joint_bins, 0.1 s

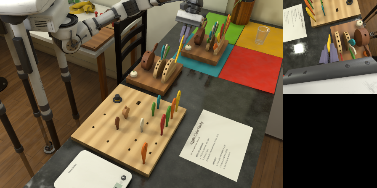R joints -42 103 70 66 50 107 73, 780 -24 223, -22 -51 -83, -92 39 0, 5. Torso joints 688. Base. Camera 691 -1056 844, -6 73 -68, 99 10 2

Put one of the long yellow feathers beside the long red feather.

123 130 135 121 123 130 140 0 128 128 128 128
